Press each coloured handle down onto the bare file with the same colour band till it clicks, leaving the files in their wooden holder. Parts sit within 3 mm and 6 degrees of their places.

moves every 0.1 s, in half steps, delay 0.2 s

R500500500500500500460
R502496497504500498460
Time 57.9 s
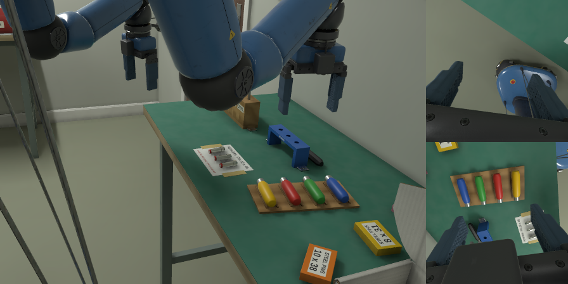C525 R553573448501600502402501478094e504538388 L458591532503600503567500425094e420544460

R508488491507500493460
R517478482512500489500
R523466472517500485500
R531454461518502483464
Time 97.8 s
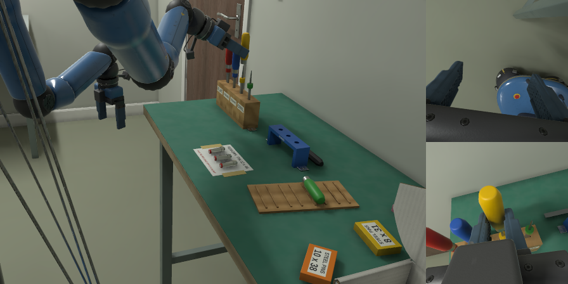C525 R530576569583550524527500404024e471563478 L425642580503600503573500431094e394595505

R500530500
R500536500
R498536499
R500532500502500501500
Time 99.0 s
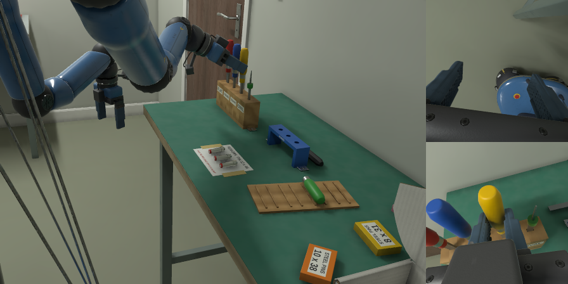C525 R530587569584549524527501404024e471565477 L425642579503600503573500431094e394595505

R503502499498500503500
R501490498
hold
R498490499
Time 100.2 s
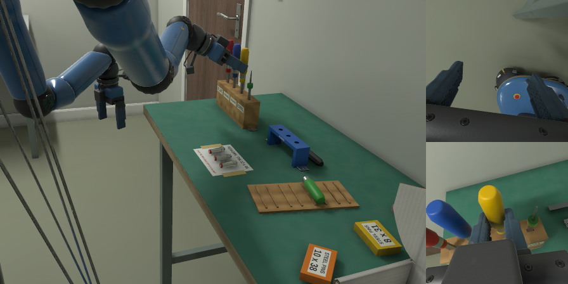C525 R530587569584550524527501404024e471565476 L425642580503600503573500431094e394595505

hold
hold
hold
hold
R480488494
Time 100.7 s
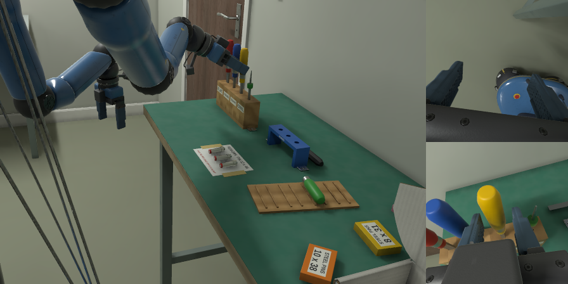C525 R531587569584550524527501404044e471565476 L425642580503600503573500431094e394595505

R458476487501500503500
R440470474512504511500
R437468458525510519500
R468484433533514527500
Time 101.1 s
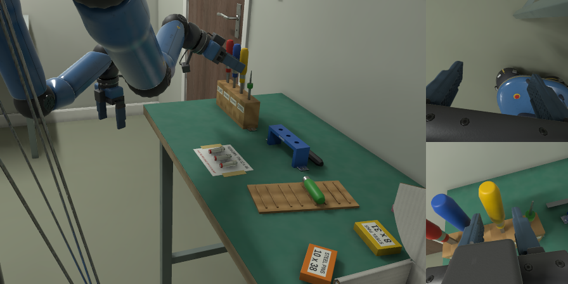C525 R523583566582552525526506404044e468569473 L425642580503600503573500431094e394595505

R510504413534516532500
R538518407535518533500
R547522409534518535500
R548524410532520536500
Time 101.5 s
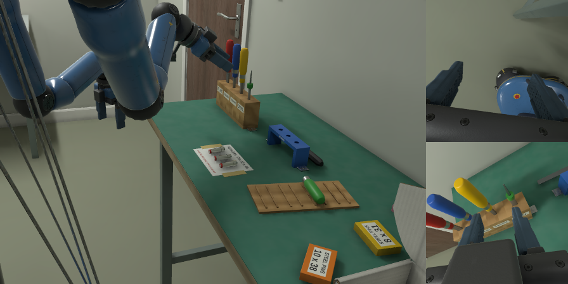C525 R520581551573561530513531406044e469581460 L425642580503600503573500431094e394595505

R547522411532522536500
R544522412529522536500
R546522410528524538500
R547522411525524538500
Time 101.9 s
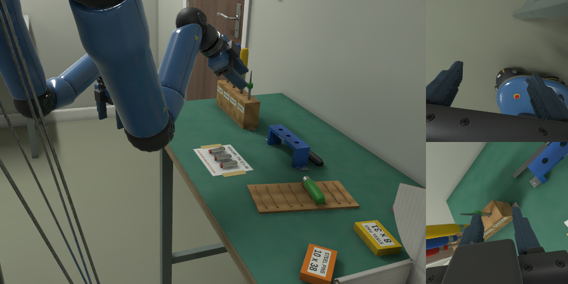C525 R531587531560571537487554417044e476589444 L425642580503600503573500431094e394595505

R547520411523524537500
R546520413522526539500
R544522412519526539500
R544524412517526540500
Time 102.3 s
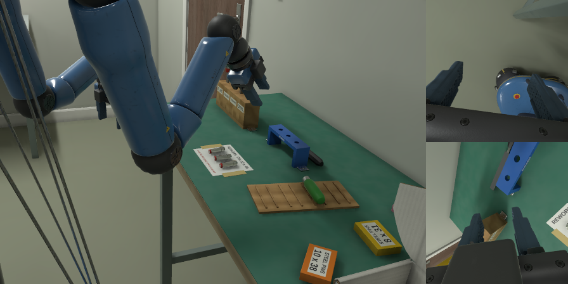C525 R541591511544579542455560434044e480593432 L425642580503600503573500431094e394595505

R542528412517528540500
R542532412514528541500
R540534411511528541500
R539536413510528543500
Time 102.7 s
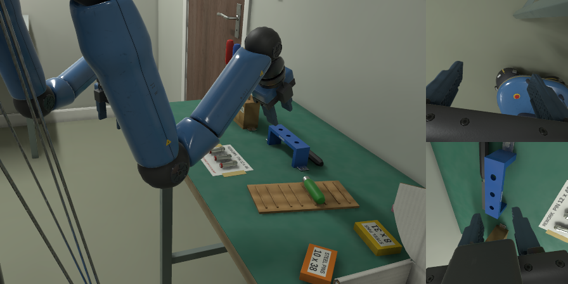C525 R551597492528585546426549454044e485594423 L425642580503600503573500431094e394595505

R537540416507528543500
R536542421503528543500
R533540426501524539500
R526532440499516526500
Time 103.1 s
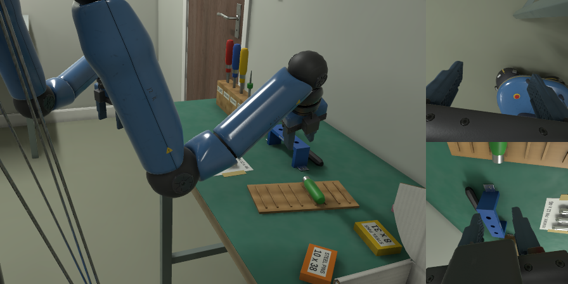C525 R560606472509587548406523475044e491593418 L425642580503600503573500431094e394595505

R516526458499508512500
R509514479499504504500
hold
R500498500
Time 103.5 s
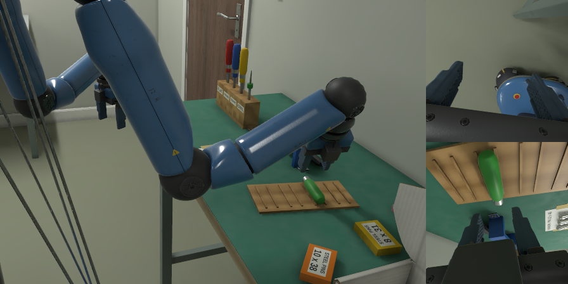C525 R565613461498588548401506486044e494592415 L425642580503600503573500431094e394595505

hold
R500502500
R499514494499498502500
R498526492497496505500
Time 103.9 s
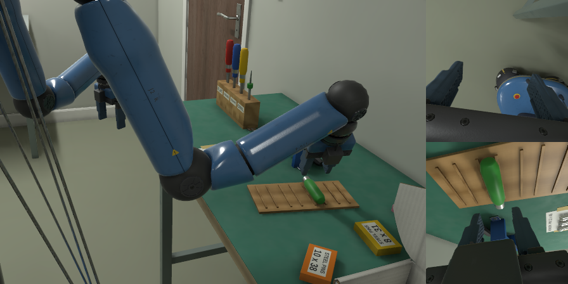C525 R565613461498588547401506486044e494592415 L425642580503600503573500431094e394595505

R499534494496496507500
R499540497496496507500
R499536502
R498524503
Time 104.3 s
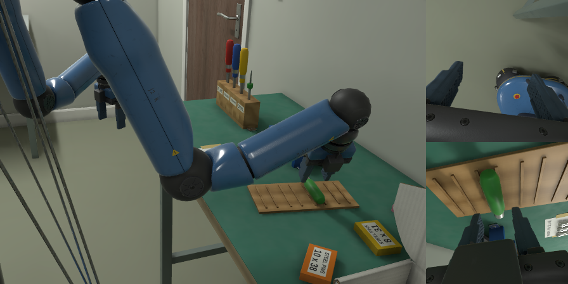C525 R565619459494589545401501484044e495592415 L425642580503600503573500431094e394595505

R499512502
hold
hold
R500498500500500500460
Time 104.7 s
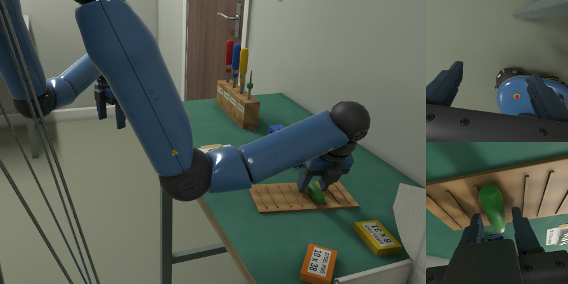C525 R564624460492589545401500483044e494592415 L425642580503600503573500431094e394595505

R500500500500500500460
R500500500500500500460
hold
R498498499500500500470
hold
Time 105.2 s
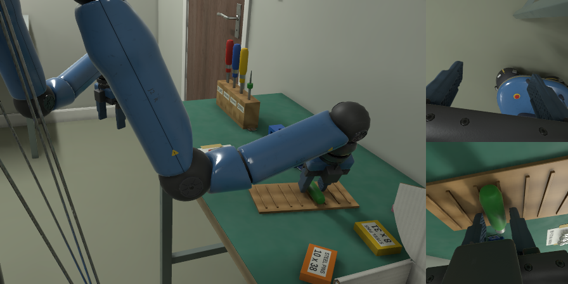C525 R565624460492589545401500483024e494592415 L425642580503600503573500431094e394595505

hold
R500500500
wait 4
R500478500501500498500
R501454503500496493500
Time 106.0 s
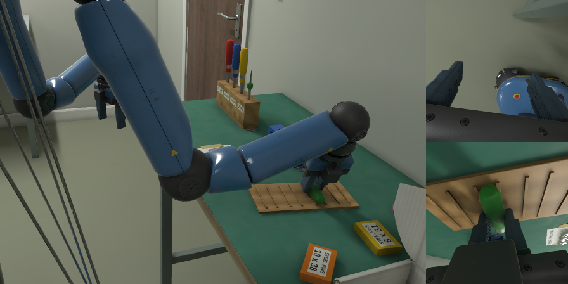C525 R564624460492589545401500483024e494592415 L425642580503600503573500431094e394595505

R499430512501486477500
R496416521501478462500
R488414535500472457500
R483418551497468455500
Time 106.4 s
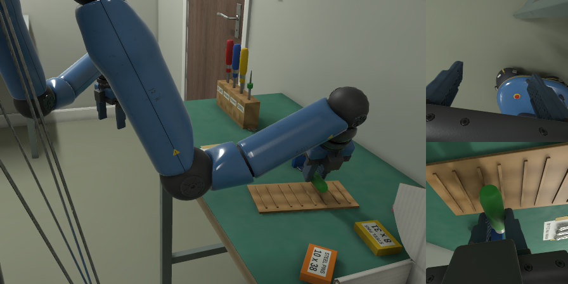C525 R564610462504589545405517474024e493592416 L425642580503600503573500431094e394595505

R479424560494468455500
R477428567492470458500
R474438572489472459500
R471446577487472458500
